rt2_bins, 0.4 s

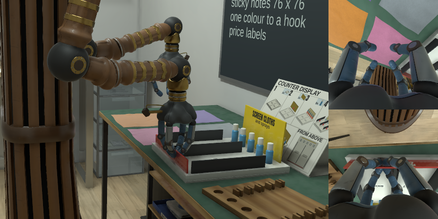R 329 -102 62, 1 -1 -100, 72 69 0, 7, tips 0 -16 178, 13 -3 177, -1 10 177, -11 -1 178. L 470 331 178, 0 0 -100, 97 -26 0, 60, tips 0 40 179, 40 0 179, 0 -40 179, -40 0 179. Base. Camera -239 -1459 548, 35 91 -23, 94 -35 4

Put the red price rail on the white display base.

0 128 129 127 125 129 126 255 128 129 128 128 128 128 128 128 128 128 128 128 128 128 128 128 128 128 176 128 128 128 128 128 128 128 128 128 128 128 128 128 128 128
